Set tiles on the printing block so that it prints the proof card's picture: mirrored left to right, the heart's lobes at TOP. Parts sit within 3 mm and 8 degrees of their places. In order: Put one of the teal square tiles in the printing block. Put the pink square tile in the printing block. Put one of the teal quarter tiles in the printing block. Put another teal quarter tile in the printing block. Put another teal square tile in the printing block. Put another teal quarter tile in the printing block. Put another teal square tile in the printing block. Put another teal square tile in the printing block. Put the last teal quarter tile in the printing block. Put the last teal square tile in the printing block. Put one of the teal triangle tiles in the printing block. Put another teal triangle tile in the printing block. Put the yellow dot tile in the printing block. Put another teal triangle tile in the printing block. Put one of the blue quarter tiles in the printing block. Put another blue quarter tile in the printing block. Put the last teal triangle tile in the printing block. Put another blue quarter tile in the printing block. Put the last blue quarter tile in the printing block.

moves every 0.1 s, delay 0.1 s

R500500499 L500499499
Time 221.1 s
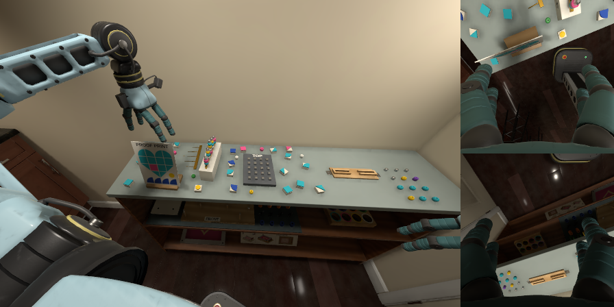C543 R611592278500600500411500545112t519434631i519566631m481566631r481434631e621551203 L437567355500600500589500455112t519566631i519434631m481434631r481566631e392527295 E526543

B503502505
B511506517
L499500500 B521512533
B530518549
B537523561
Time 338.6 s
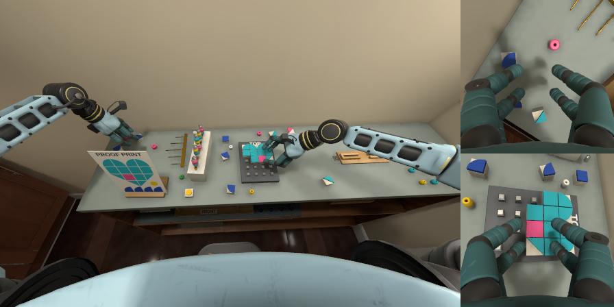C556 R535622336435575514497479598036t519474631i519526631m481526631r481474631e618557273 L399619354518597516565500424036t519526631i519474631m481474631r481526631e378554270 E497556

R507480535499536495500
R508487544499544495500e492492517
R509493548499548495500e487497524
R510498551499550495500e482499531
R511502552498550495500
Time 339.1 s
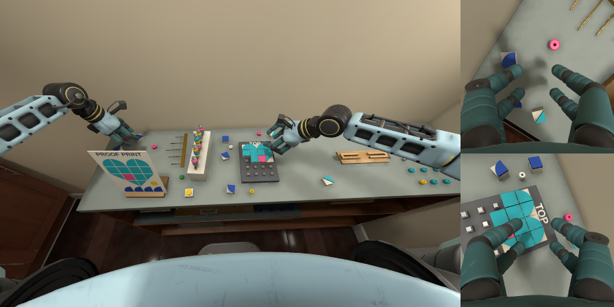C556 R538615349452579537538480591036t519474631i519526631m481526631r481474631e617554276 L399619354518597516565500424036t519526631i519474631m481474631r481526631e378554270 E497556

R512506552498551495500
R512510551497550496500
R511514545498545496500
R510517538498538497500
R508518526498528498500
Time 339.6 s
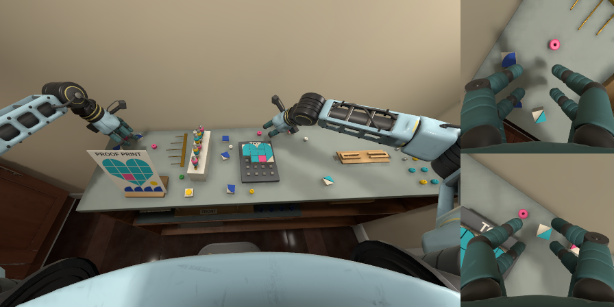C556 R543618369487584553584480551036t519474631i519526631m481526631r481474631e606556290 L399618354518597516565500424036t519526631i519474631m481474631r481526631e379554269 E497556

R506518517499519499500
R503513508
R502508503500505499500
hold
hold
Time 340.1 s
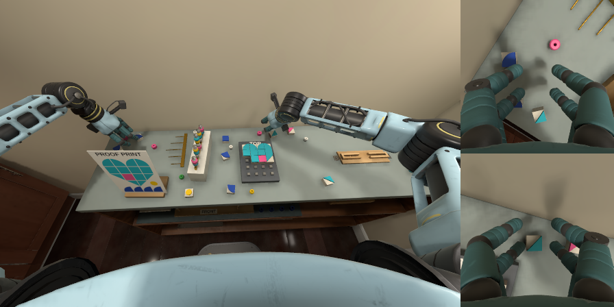C556 R545624377502585553594480528036t519474631i519526631m481526631r481474631e599560296 L399618354518597516565500424036t519526631i519474631m481474631r481526631e379554269 E497556

hold
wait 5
R502504500500501500500
R502509500
R502516500500502500500
R502521500
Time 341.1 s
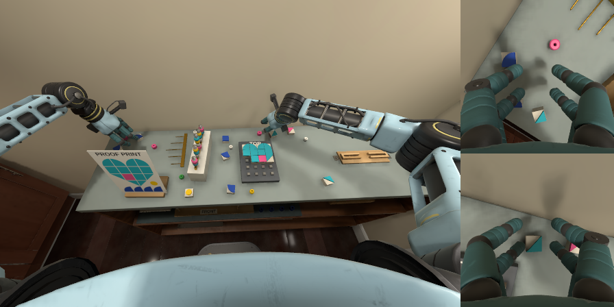C556 R546625377504585553594479527036t519474631i519526631m481526631r481474631e598561297 L399618354519597516565500424036t519526631i519474631m481474631r481526631e379554269 E497556

R501522499e494506502
R501519499
R501512499
R501507499
hold
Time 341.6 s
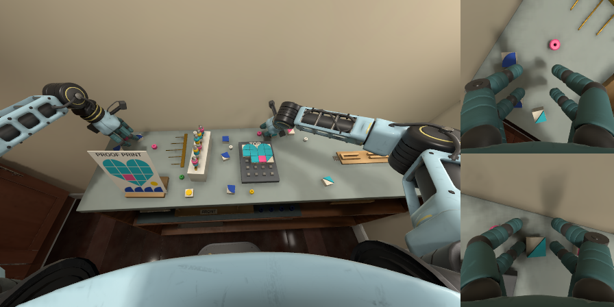C556 R546633377504585553594479526036t519474631i519526631m481526631r481474631e596563297 L399619354519597516565500424036t519526631i519474631m481474631r481526631e379554269 E497556

hold
hold
hold
R500499498500499500500t500505500i500495500m500495500r500504501
hold
R500499498r500504500
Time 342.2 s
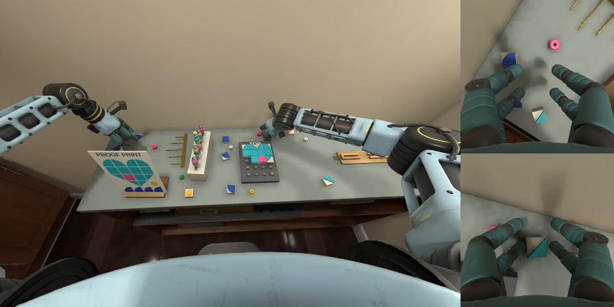C556 R546634377504585553594479526032t519476631i519524631m481524631r481476631e596564297 L399619354519597516565500424036t519526631i519474631m481474631r481526631e379554269 E497556

Rt500504499i500494499m500494499r500506499
Rt500509497i500486495m500485495r500514495
R500498499t500501500i500501500m500499500r500502500
R500492499t500498501i500504501
R500483498500499500500
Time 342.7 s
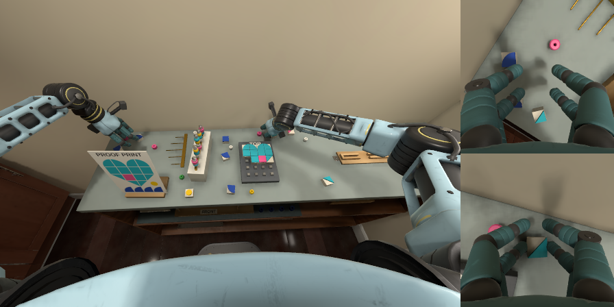C556 R546634377504585553594479527017t519483630i519516629m481521631r481478631e596564297 L399619354519597516565500424036t519526631i519474631m481474631r481526631e379554269 E497556

R498470496500497500500
R494460491500492500500
R483457478500481501500r500503499
R472462464500468500500e521482486
R463470453500458500500e523484483
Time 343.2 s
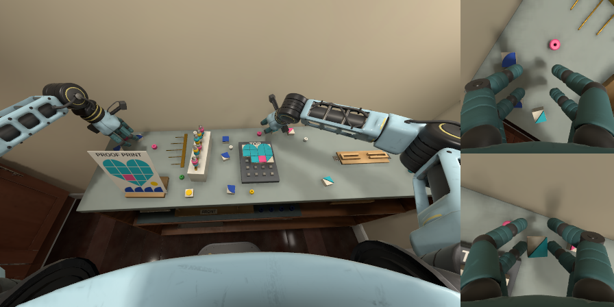C556 R543622373498585553591479537025t519480631i519521631m481522631r481478631e600560295 L399619354519597516565500424036t519526631i519474631m481474631r481526631e379554269 E497556

R458479447500453500500m500498499e520487484
R457486444500450501500
R456491443500449501500m500497499r500503499
R456497443500448501500
R457501444499449501500
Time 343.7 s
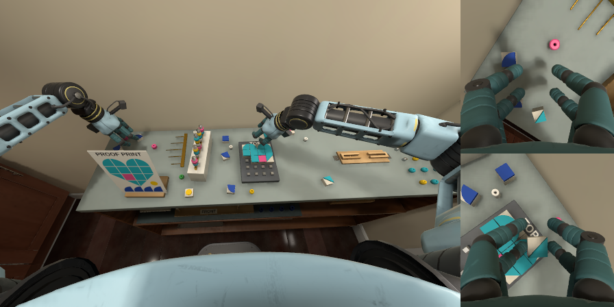C556 R526614354468585543553478582025t519480631i519521631m481522631r481479631e607555290 L399618354519597516565500424036t519526631i519474631m481474631r481526631e379554270 E497556

R462507449499454501500
R468512456499461501500
R477516467500471501500m500496499r500503500e492504507
R484517477500480501500e493505506
R492513487r500504500
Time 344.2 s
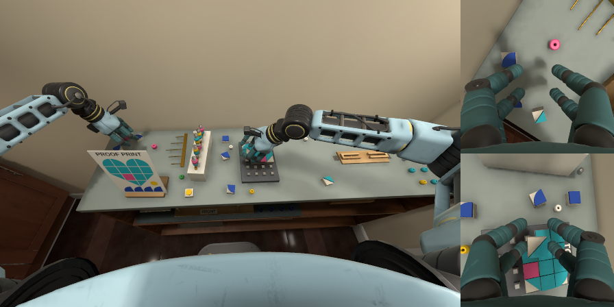C556 R513618337451585520503479598025t519480631i519521631m481522631r481479631e607556290 L399618354519597516565500424036t519526631i519474631m481474631r481526631e379554270 E497556

R496508493500494500500
Rr500504499
R500501498
hold
hold
R501503498
